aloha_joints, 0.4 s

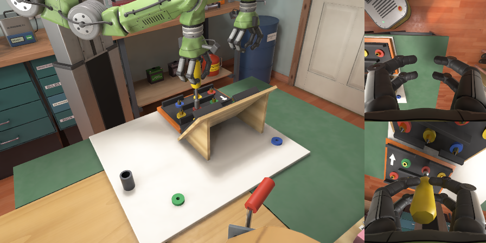R joints -22 -28 81 53 133 132 -108, 434 -51 153, 0 2 -100, -15 -99 -2, 14, tips 19 -16 130, 18 14 130, -18 15 130, -18 -17 131. L joints 6 -13 73 46 131 134 4, 507 242 157, 0 0 -100, 51 86 0, 30, tips 18 23 131, 18 -23 131, -18 -22 130, -18 23 131. Torso joints 835. Base. Camera 778 -715 529, -43 69 -59, 88 48 -7
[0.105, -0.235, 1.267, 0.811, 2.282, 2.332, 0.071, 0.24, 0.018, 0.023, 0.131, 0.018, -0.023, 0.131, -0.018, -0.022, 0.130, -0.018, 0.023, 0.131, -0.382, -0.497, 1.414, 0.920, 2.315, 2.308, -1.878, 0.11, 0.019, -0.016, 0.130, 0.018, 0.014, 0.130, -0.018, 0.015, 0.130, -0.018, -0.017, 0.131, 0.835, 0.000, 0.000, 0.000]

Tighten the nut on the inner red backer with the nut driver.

[0.105, -0.234, 1.267, 0.810, 2.282, 2.332, 0.071, 0.24, 0.018, 0.023, 0.131, 0.018, -0.023, 0.131, -0.018, -0.023, 0.131, -0.018, 0.023, 0.131, -0.392, -0.448, 1.267, 1.061, 2.259, 2.366, -1.148, 0.00, 0.019, -0.010, 0.127, 0.020, 0.003, 0.124, -0.016, 0.004, 0.123, -0.016, -0.004, 0.123, 0.835, 0.000, 0.000, 0.000]
